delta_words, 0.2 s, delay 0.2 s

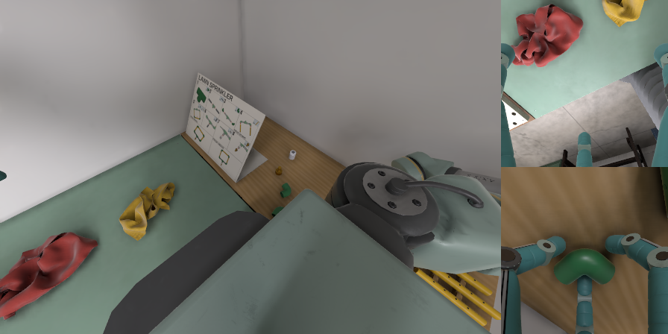R 419 585 270, -2 100 6, -96 -3 27, 48, tips 0 -31 146, 29 17 146, -28 16 146. L -496 233 106, 0 100 0, 75 0 66, 142, tips 0 82 147, 71 -41 147, -71 -41 147. Base. Head -41 53. Camera 600, 0 80 61, 100 0 0

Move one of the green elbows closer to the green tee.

R up 8 near 1 open 1t500498500i500500500m500500500 L right 0 B500500500
